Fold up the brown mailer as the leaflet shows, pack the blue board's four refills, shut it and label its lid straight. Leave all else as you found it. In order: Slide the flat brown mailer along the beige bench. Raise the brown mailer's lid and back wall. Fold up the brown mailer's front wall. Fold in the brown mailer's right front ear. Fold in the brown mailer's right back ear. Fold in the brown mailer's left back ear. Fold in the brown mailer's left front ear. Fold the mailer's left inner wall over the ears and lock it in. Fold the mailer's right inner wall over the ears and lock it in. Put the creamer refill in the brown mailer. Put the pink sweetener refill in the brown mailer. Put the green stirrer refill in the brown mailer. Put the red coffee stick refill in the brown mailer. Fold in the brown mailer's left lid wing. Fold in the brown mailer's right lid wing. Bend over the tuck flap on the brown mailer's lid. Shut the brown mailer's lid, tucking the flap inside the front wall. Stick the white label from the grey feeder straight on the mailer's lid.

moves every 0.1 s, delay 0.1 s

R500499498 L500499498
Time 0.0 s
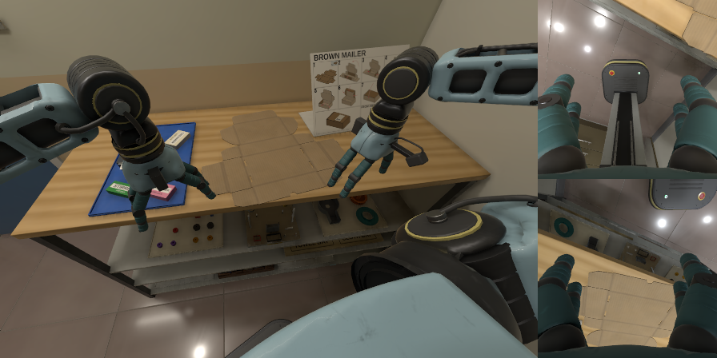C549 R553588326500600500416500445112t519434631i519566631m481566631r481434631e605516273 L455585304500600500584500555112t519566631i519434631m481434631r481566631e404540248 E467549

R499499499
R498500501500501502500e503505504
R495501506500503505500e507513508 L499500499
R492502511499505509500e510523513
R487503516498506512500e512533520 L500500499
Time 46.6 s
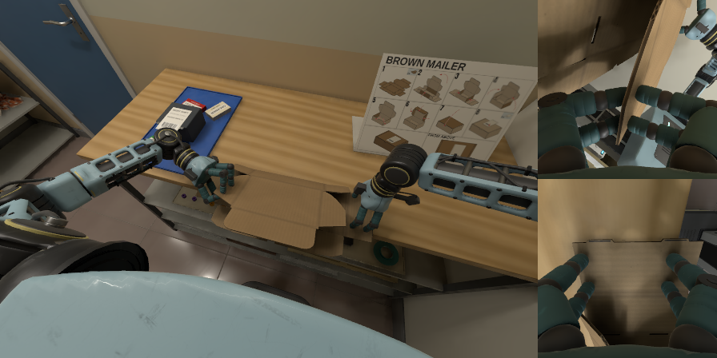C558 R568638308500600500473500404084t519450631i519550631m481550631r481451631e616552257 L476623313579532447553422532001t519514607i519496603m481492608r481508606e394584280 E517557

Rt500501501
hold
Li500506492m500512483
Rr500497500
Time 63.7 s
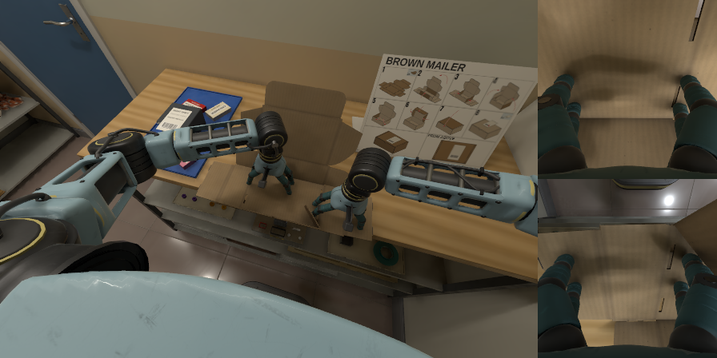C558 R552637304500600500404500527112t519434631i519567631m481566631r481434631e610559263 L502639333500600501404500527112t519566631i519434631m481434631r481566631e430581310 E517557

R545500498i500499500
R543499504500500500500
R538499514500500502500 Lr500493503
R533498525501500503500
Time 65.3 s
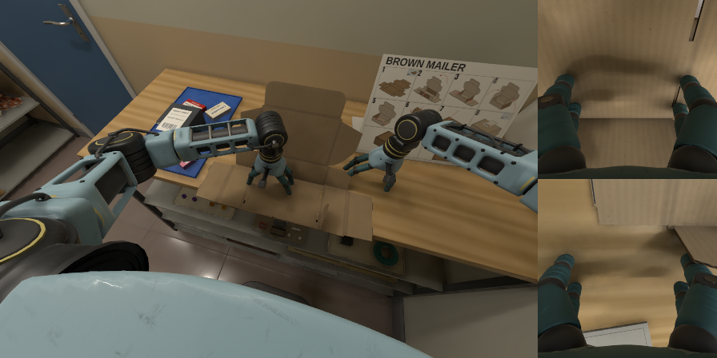C558 R577635334489599503404489527112t519434631i519566631m481566631r481434631e609559265 L502639333500600500404500527112t519566631i519434631m481434631r481566631e429581310 E517557

R471496467
R467495469499500499500e506493494
R464495471498500497500e499491503
R462496473498500494500e494494508 Li500509503m500504503
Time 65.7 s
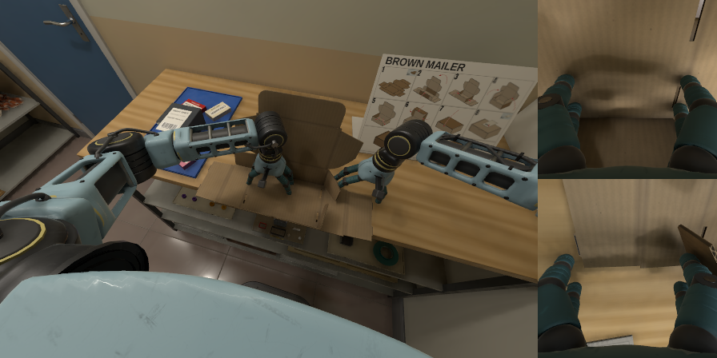C558 R566634323490599504404490527112t519434631i519565631m481566631r481434631e613558261 L502639333500600500404500527112t519566631i519434631m481435631r481566631e429581310 E517557

R461498481497500493500e486498516
R460501490497499494500e479498523
R464507504498499495500e473504526
R471510514m500504499e473506524
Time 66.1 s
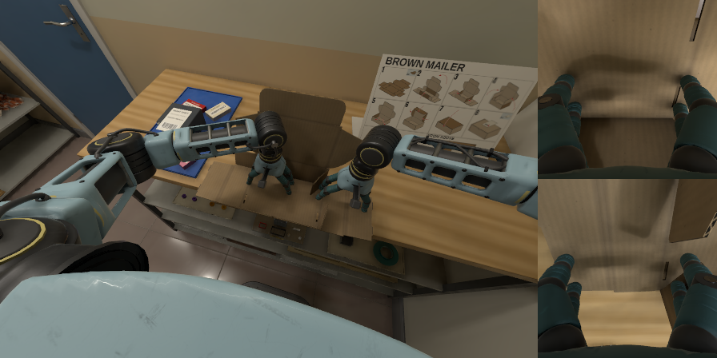C558 R553633317498600501404498527112t519434631i519566631m481563632r481434631e609555266 L502638333500600501404500527112t519566631i519434631m481434632r481566631e429581310 E517557

R481510516499500499500m500505498
R490509512 Lm500505501
hold
R499502503 Li500509502
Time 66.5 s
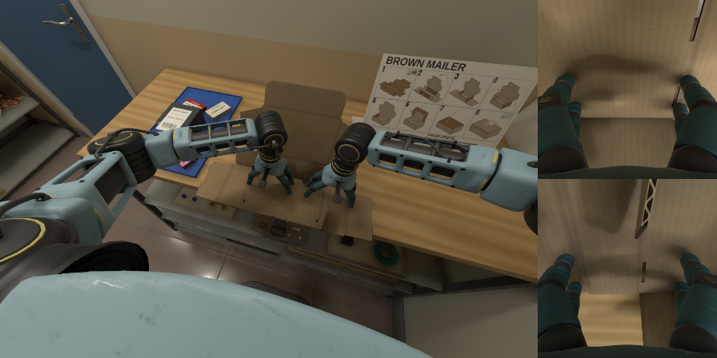C558 R547636321500600500404500527112t519434631i519566631m481567631r481434631e601558272 L502638333500600501404500527112t519566631i519434631m481434632r481566631e429581310 E517557

hold
R501501498m500501500
R505500492 Li500509503
R513499486
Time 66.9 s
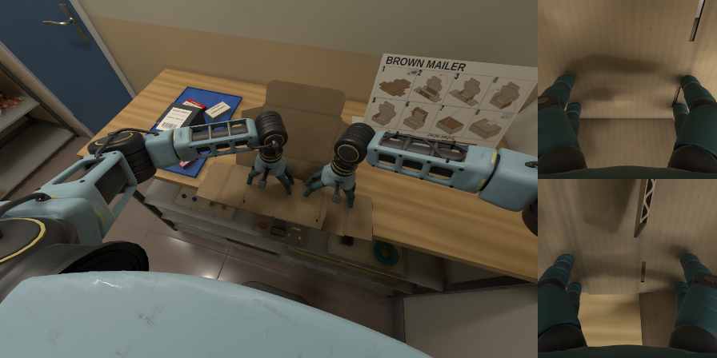C558 R547637321500600500404500527112t519434631i519566631m481568630r481434631e600558273 L502639333500600501404500527112t519566631i519434630m481434631r481566631e429581310 E517557

R525499483m500499501 Lr500494502
R534499484 Lt499494503
R533500488 Li500509504
R527500492m500499500
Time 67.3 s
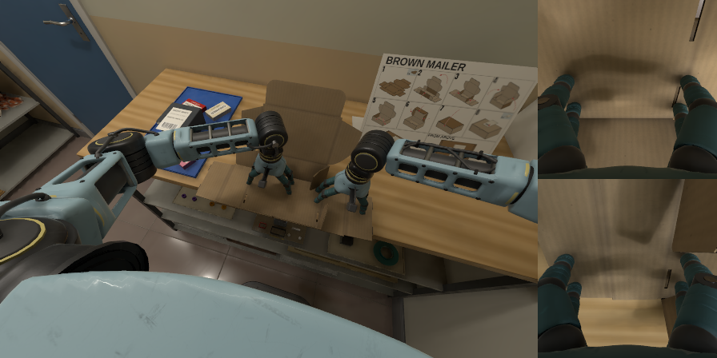C558 R556636315500600500404500527112t519434631i519566631m481567631r481434631e607557267 L502639333500600501404500527112t518566631i519434631m481434631r481566631e429581310 E517557

R516500496m500499500 Lt500493502
hold
hold
hold
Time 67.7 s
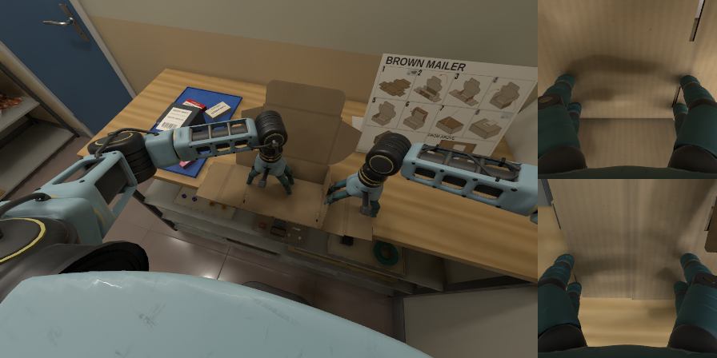C558 R561636313500600500404500527112t519434631i519566631m481566631r481434631e612556262 L502639333500600500404500527112t518566631i519434631m481434631r481566631e429581310 E517557

hold
hold
R500494500t500503500i500497500m500497500r500503500
R500486499t500504501i500494502m500494502r500506502
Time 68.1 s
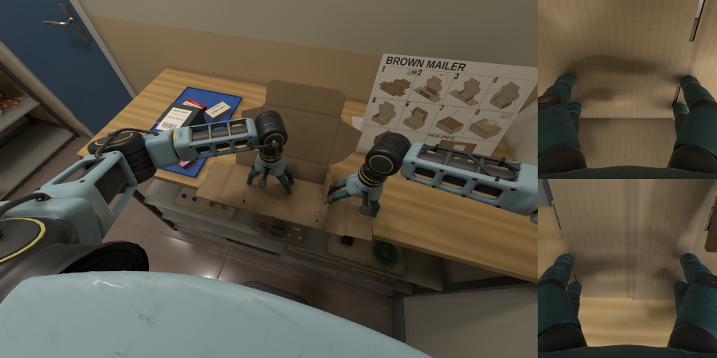C558 R562636313500600500404500527112t519434631i519566631m481566631r481434631e612556262 L502639333500600500404500527112t518566631i519434631m481434631r481566631e429581310 E517557

R500476497t500504500i500495500m500496500r500505500e504487496 Lm500504502
R500469496t500502501i500497501m500497501r500503501e506484494
R498467497t500505501i500492502m500492502r500508502e505483496
R495469497t500504499i500497499m500497499r500503499
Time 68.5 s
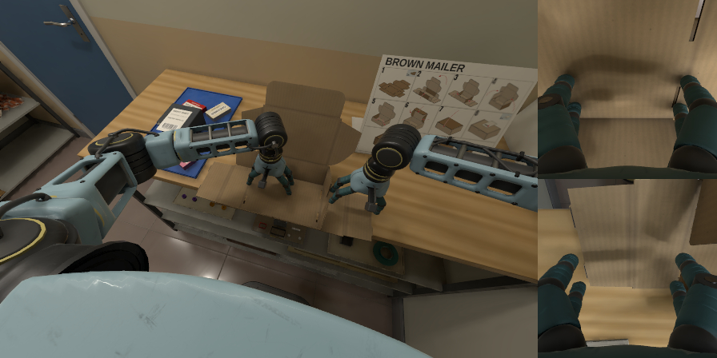C558 R562628312500600500404500527106t519439632i519560632m481561632r481440632e613553261 L502639333500600501404500527112t518566631i519434631m481434631r481566631e429581310 E517557

R487475498t500502499 Lr500494503
R480482499t500502499i500500498m500495498r500500498
R474488501t500504500i500497499m500498499r500503499 Lm500504501
R472493502t500505500i500495500m500496500r500505500
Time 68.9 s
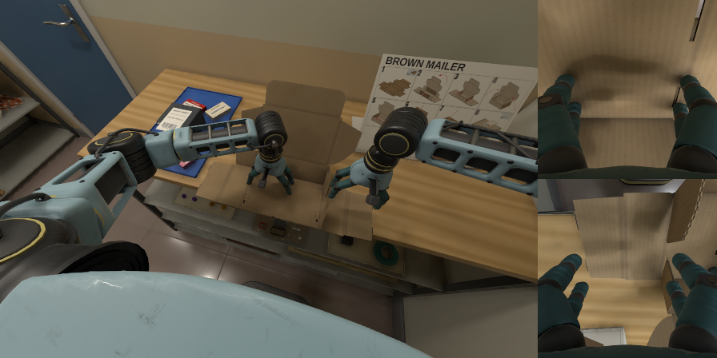C558 R557619312500600500404500527098t519443631i519557631m481555631r481443631e613549261 L502639333500600501404500527112t518566631i519434631m481434631r481566631e429581310 E517557

R472499503t500505500i500495500m500496500r500505500 Lm500504501r500494502
R474504503t500504500i500495500m500495500r500505500
R480509503t500505500i500495500m500496500r500505500
R486512502t500505500i500495500m500496500r500505500 Lt500494502
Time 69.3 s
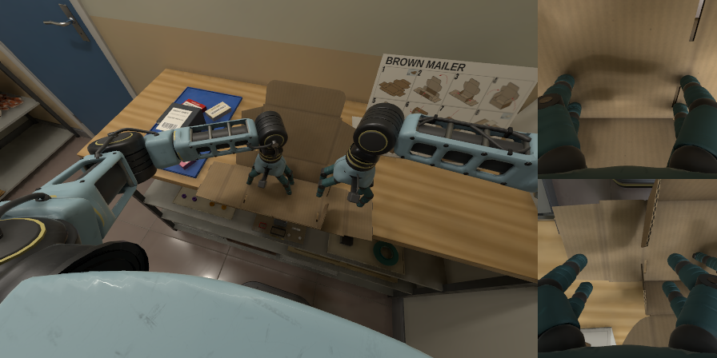C558 R547618312500600500404500527086t519449631i519551631m481551631r481449631e608549267 L502639333500600501404500527112t518566631i519434631m481434631r481566631e429581310 E517557

R492514502t500505500i500495500m500495500r500505500 Li500509503
R495515502t500505499i500495499r500505499
R496516501t500505496i500495497m500495499r500505496
R496516501t500505492i500494493m500495496r500506493e495505504
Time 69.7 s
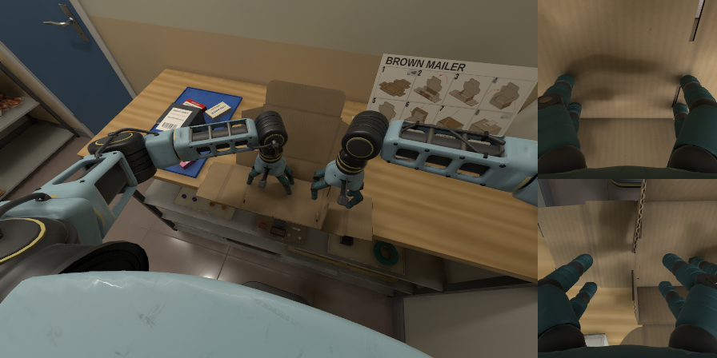C558 R544623313500600500404500527073t519456631i519545631m481546631r481455630e605551269 L502639333500600501404500527112t519566631i519434631m481434631r481566631e429581310 E517557

R496516501t500505491i500494491m500495493r500506491e495505504 Li500508502
R497516502t500505492i500495492m500495491r500505492e495504504
R497516502t500506493i500495492m500495491r500506492
R497514501t500507493i500494493m500495492r500506493 Lr500493501
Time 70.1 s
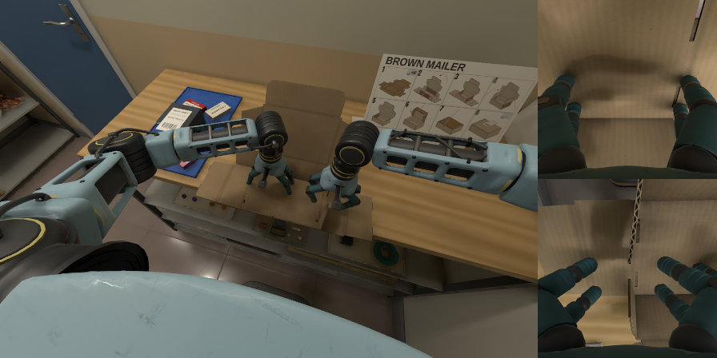C558 R543629313500600500404500527059t519463620i519538622m481539624r481462621e603553271 L502639333500600501404500527112t519566631i519434631m481434631r481566631e429581310 E517557

R497511501t500507494i500494494m500494493r500507494
R498509501t500506495i500493494m500493494r500507494 Lm500504502
R499507501t500504496i500494495m500493494 Li500509503r500494502
R499505501t500503497m500494495r500504496
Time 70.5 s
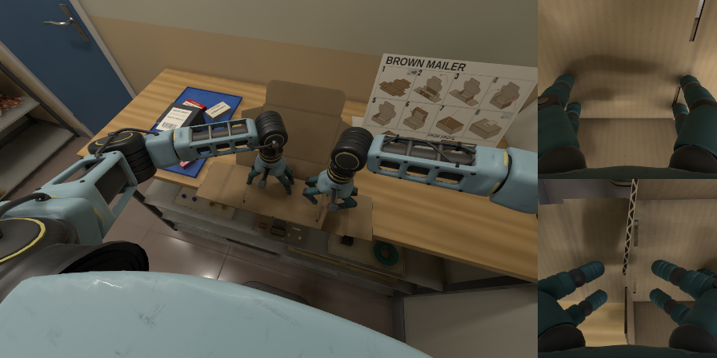C558 R542633313500600500404500527042t519472613i519530614m481532615r481471614e602555272 L502639333500600501404500527112t519566631i519434631m481434631r481565631e429581310 E517557

R499504500i500497497r500503497
R499505500t500503498i500497497m500497497r500503497 Li500508504
R499505501t500503499i500497498m500497498r500503498 Lr500495503
R499505501t500504499i500496499m500497498r500504499
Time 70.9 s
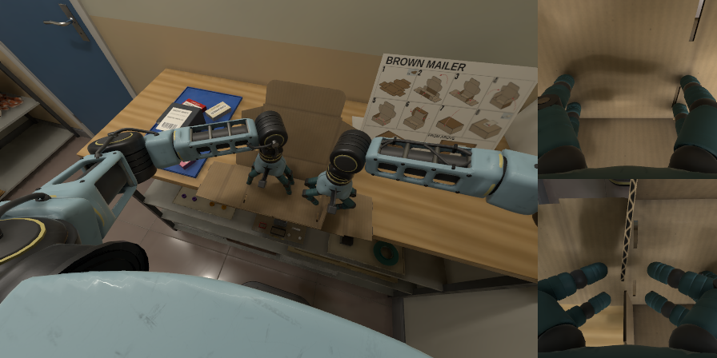C558 R542634313500600500404500527035t519475610i519526610m481526611r481475610e602556272 L502639333500600501404500527112t519566631i519434631m481434631r481565631e429581310 E517557

R498504501t500504500i500496500m500496499r500505500 Li500509503
Ri500496500r500504500
R499502501t500501499i500498499m500499499r500501499
Rt500503498i500495498m500496498r500504498
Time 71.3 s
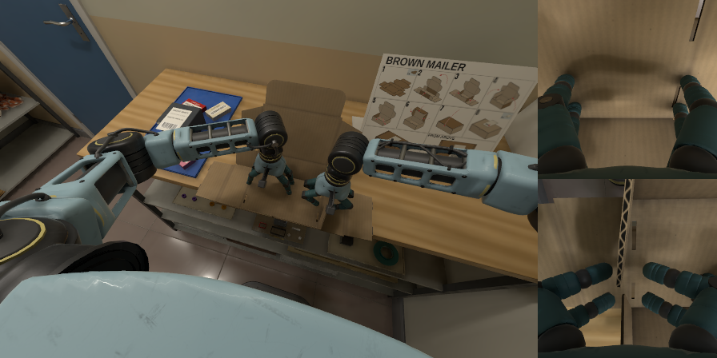C558 R542636313500600500404500527026t519479609i519521610m481523609r481479609e601557272 L502639333500600501404500527112t519566631i519434631m481434631r481566631e429581310 E517557

Rt500504500i500496500m500495500r500504500 Lt500495502
Lr500495502
Rt500501500i500499500m500499500r500501500
Rt500503499i500495498m500496498r500504498
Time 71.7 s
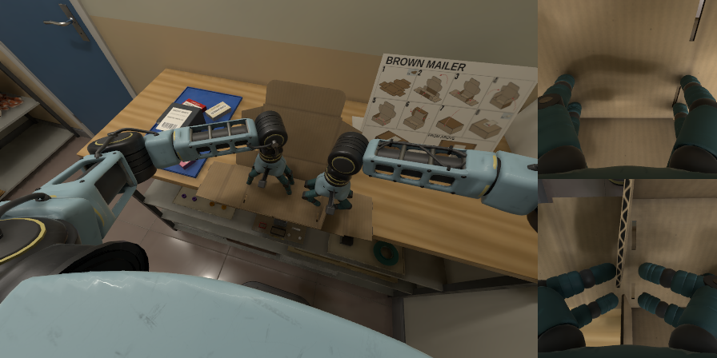C558 R541636314500600500404500527019t519483609i519518609m481518609r481483609e601557272 L502639333500600501404500527112t519566631i519434631m481434631r481566631e429581310 E517557

R499501501t500501500i500499500m500499500r500501500 Li500508503
Rt500502499i500497499m500497499r500503499
Rt500502501i500499501m500497501r500502501
Rt500501500i500498500m500499500r500501500 Lr500494501
R499500500t500501501i500499501m500498501r500501501
